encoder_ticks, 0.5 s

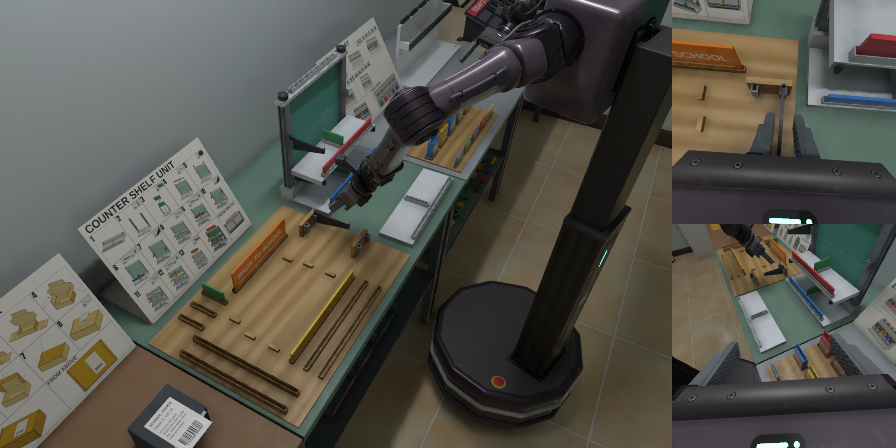R joints 83 82 -111 113 -28 34 45, 417 -185 313, 11 83 -54, 99 -14 0, 110. L joints 63 76 -120 101 2 -32 108, 443 417 112, 57 14 -81, 24 -97 0, 22. Torso joints 887. Base. Camera -360 1251 1137, 50 -52 -69, -72 -69 0
2998,2978,788,3333,1735,2433,2562,110,2762,2910,679,3199,2067,1683,3274,22,887,0,0,2048

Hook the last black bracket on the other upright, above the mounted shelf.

2998,2978,788,3333,1735,2434,2561,110,2727,2872,669,3151,2109,1694,3280,22,887,0,0,2048
